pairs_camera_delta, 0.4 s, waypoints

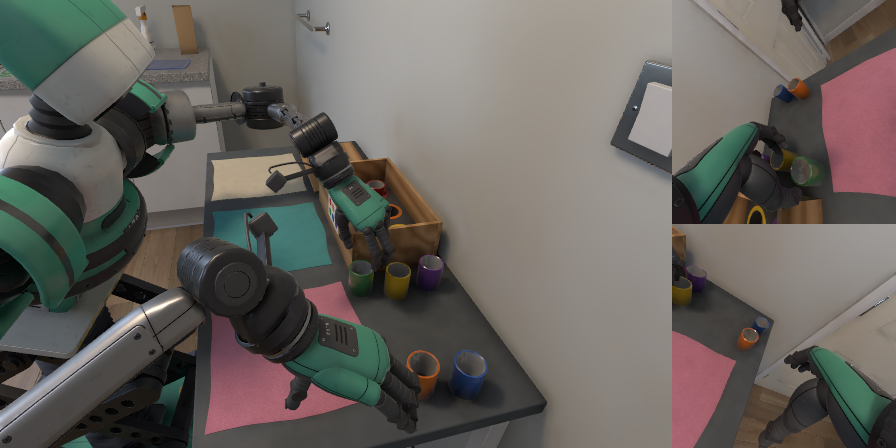R 13 188 424, -2 82 56, 100 -2 5, 96, tips 15 -12 123, 21 106 124, 4 106 125, -13 107 122, -28 104 102. L 48 50 702, 12 74 66, -69 -41 59, 57, tips 15 -10 125, 24 -83 126, 6 -83 126, -10 -40 66, -21 -39 59. Base. Camera 1312, 2 -82 -56

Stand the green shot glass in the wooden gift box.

L: position x=-2 y=+32 z=+24 rotation rx=+0.0 ry=-0.7 rz=+0.1 grip=+1 thumb thumb_x=+0 thumb_y=+0 thumb_z=+0 index index_x=+0 index_y=+0 index_z=+0 middle middle_x=+0 middle_y=+1 middle_z=+0 ring ring_x=+0 ring_y=+0 ring_z=+0 little little_x=+0 little_y=+0 little_z=+0
